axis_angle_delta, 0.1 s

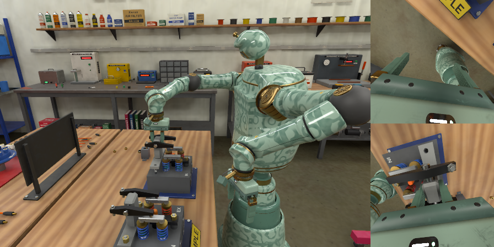R 528 81 211, 0 0 -100, 100 -10 0, 32. L 223 431 136, 0 -1 -100, 30 -95 1, 110. Base. Camera 408 1039 661, -1 -94 -35, -100 2 -1

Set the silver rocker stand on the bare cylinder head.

right position: 0.0 0.0 -0.3; gripper: 0.0
left position: -0.1 0.0 0.0
base: 0.0 0.0 0.0
